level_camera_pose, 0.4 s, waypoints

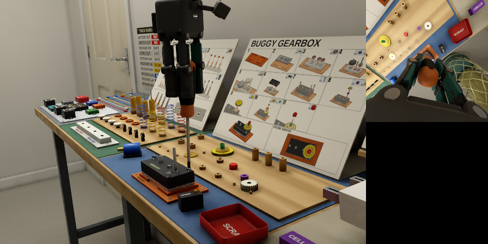R -3 93 661, 0 100 0, -45 0 -89, 30. Camera 291, -1 24 97, 100 6 0
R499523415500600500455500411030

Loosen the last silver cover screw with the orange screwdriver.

R500524416500600500537500407021
